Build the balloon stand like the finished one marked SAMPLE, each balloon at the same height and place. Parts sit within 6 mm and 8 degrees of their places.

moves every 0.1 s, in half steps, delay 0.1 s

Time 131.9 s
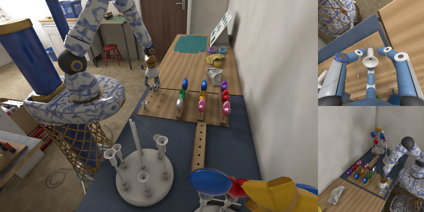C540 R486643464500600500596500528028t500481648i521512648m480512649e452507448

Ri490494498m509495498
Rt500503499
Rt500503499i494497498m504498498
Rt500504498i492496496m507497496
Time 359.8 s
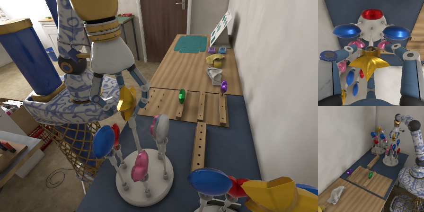C540 R480560325503600497570500571071t500456647i538522647m462522647e441492399

R503502493505492507500
R503504493508492509500t500506500
R501502494507492507500t500506500i495497500m505497500
Rt500506500i495497500m505497500
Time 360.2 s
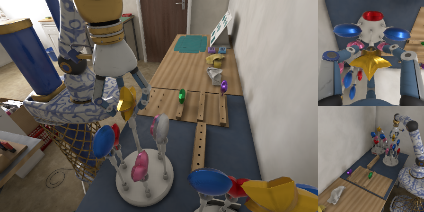C540 R480561324498600501567500574060t500462647i533519647m467519647e445494397

Rt500506500i495497500m505497500
R500500500t500506500i495497500m505497500
Rt500506500i495497500m505497500
Rt500506500i494497500m505497500
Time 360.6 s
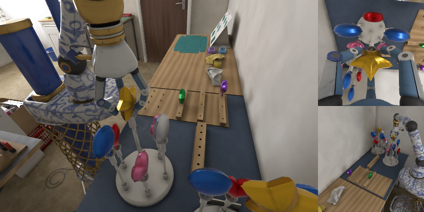C540 R480561324498600502566500575046t500469647i527516647m473516647e446495396

Rt500506500i494497500m505497500
Rt500506500i494497500m505497500
Rt500501499i498499499m502499499
Rt500504498i494497497m507496497
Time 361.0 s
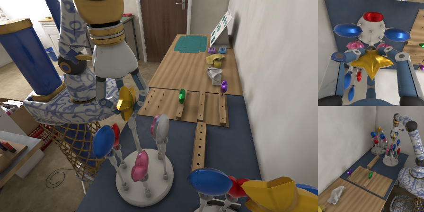C540 R481561324498600502566500575037t500475647i523513648m476514648e446495396

Rt500507497i490494495m511494495
Rt500508497i489494495m512494495
hold
Rm510494496
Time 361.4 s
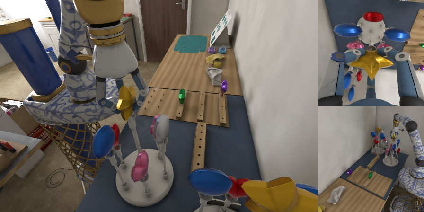C540 R481561324498600502566500575035t500476646i522512646m477513647e446495396

hold
R500500502t500506498i491496497m508495497
R501500504494504499500t500504499i493497498m506496498
R499500508487508498500t500503499i495498498m505497498
R498500511485510497500t500502499i496498499m504498499e480486534
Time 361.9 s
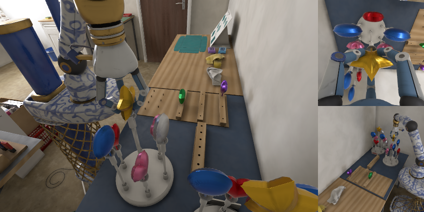C540 R481561324498600501567501574034t500476646i522512646m478513646e445494397

R498500511485510497500i497499499m503499499
R499500504491506497500t500502499
Ri498499499m502499499
Rt500501500
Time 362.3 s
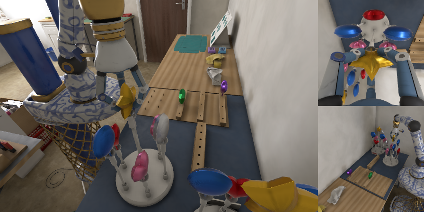C540 R480561326500600491571506570035t500476646i522512647m477513647e441492402

hold
Ri498499500
R500498500504500497500i498500500
R500498498505500495500m502499500
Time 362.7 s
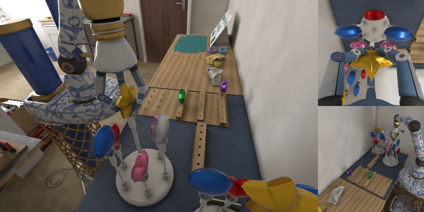C540 R480561325500600491571506570036t500475647i522512646m477513646e441492402

R500500498507500493500
R500500498509500492500
hold
hold
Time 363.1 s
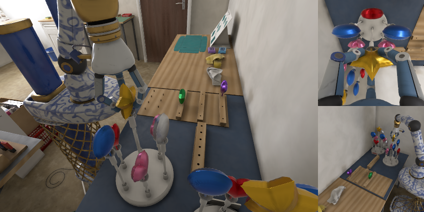C540 R480561325504600495571501570036t500475647i523513647m476513647e441492400

hold
R496496499502500500500
R495494497
hold
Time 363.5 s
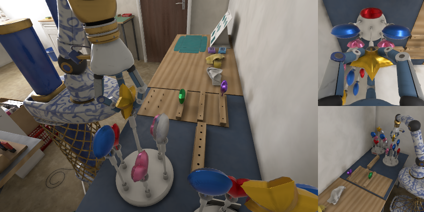C540 R480560325505600498572498570036t500475647i523513647m476513647e441492400

R500498500
hold
hold
Rt500501500i499499499m502499499
Rt500501500i499500500m501500500
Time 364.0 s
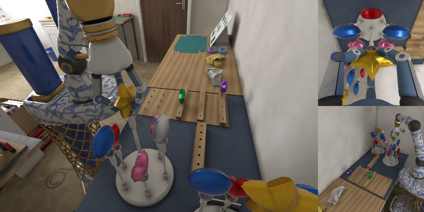C540 R480560325505600498572498570036t500475647i523513647m476514647e441492399

Rt500499500i501500500m499500500
Ri501501500m499501500
Rt500498500i501501500m499501500
hold
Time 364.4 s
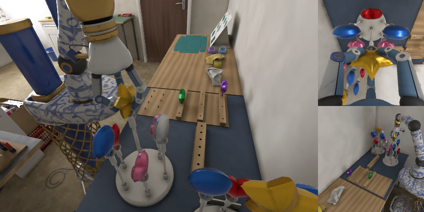C540 R480560325505600498572498570039t500474647i524514647m475514647e441492399

hold
hold
hold
Rt500495500i505503500m495502500
Rt500489500i509505500m491505500
